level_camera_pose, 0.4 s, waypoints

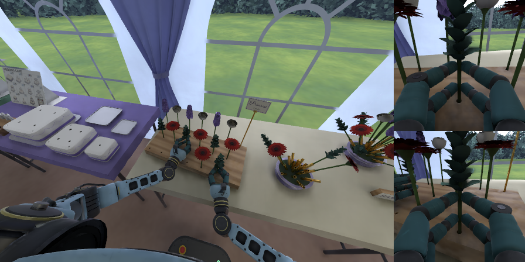R 100 589 303, 1 2 100, 100 4 -1, 2, tips 19 -8 131, 19 10 131, -19 10 131, -19 -9 131. L -61 590 484, 38 3 92, 92 3 -38, 2, tips 19 9 131, 19 -9 131, -19 -9 131, -19 9 131. Base. Camera 681, 0 72 69, 100 0 0
R525647326501502600600504499002t500500500i500500500m500500500r500500500 L485647371538503592592503462002t500500500i500500500m500500500r500500500 B500500500

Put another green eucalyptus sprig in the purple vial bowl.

R526633325502501600600506498000t500503499i500495498m500496498r500505498 L485633370538503592592502462000t500497498i500505497m500506497r500494498
